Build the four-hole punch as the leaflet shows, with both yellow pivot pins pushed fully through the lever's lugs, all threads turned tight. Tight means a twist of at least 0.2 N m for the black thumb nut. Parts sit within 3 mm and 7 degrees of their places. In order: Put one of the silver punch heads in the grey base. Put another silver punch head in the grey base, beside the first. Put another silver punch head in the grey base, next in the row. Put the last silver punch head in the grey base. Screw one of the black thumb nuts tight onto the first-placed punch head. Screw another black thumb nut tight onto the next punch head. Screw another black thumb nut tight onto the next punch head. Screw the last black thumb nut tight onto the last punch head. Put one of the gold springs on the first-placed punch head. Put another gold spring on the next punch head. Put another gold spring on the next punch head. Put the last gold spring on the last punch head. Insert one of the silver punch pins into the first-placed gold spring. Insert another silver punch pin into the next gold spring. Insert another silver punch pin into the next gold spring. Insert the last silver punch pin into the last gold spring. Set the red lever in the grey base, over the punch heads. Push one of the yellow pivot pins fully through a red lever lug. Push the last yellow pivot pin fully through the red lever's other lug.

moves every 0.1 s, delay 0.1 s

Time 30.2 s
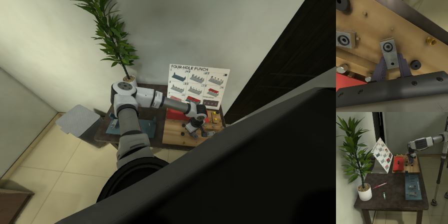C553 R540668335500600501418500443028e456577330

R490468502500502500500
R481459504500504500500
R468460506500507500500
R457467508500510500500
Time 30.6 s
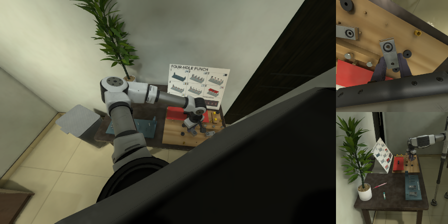C553 R533654337500600501415501447028e447567325

R448478509500512500500
R445487509500512501500
R444494509500512501500
R443498510500512501500
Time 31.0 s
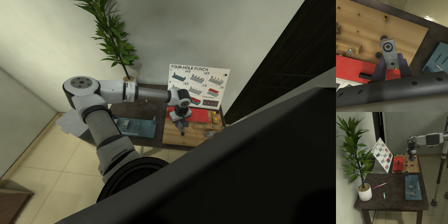C553 R508648341500600501407500464028e430560311

R443500510500512500500
R443500510500513500500
R443500510500513500500
R442500510500513501500
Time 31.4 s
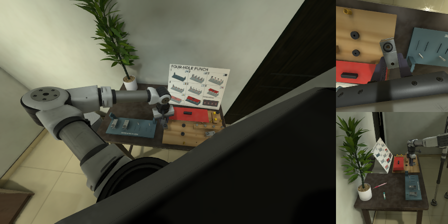C553 R485648345500600501402500481028e417558295

R443500510500512501500
R443501510501512500500
R443502510501513500500
R444504510500513500500
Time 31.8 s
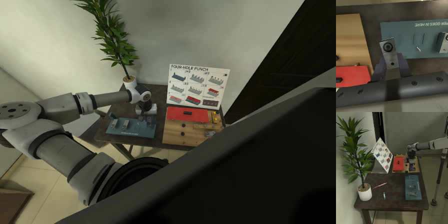C553 R461648349500600502400500499028e410558282

R450510509500511501500
R459517507500509501500
R476520504
R491519502500502500500
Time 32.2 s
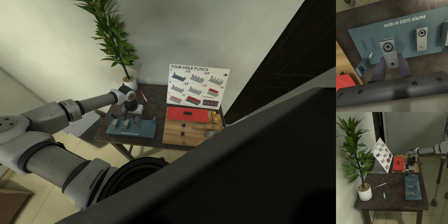C553 R447655351499600502400499509028e407561276

R500512500
hold
hold
hold
hold
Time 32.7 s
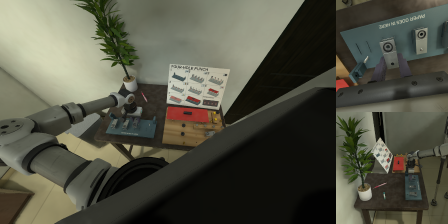C553 R447657351499600502400499509027e407563277

R500502501
R500504501
R501505500
R501505500
R500506500
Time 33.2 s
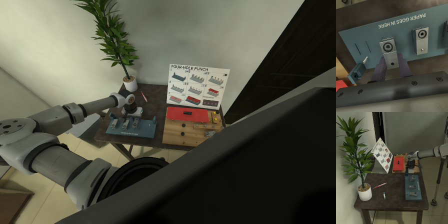C553 R447659351499600502400499509027e407564277

R500506500
R500506500
R500506500501500500500
R500505500
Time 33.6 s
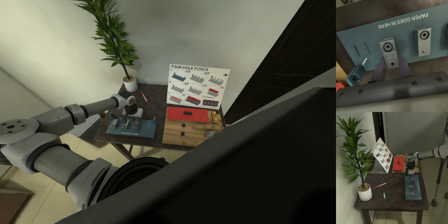C553 R447661351499600502400499509027e407566278

R500505500
R500505500
R500506500
R500506500
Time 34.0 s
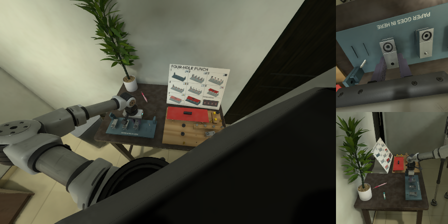C553 R447664351499600502400499509027e407567278

R500506500
R500505500
R500505501
R500505501
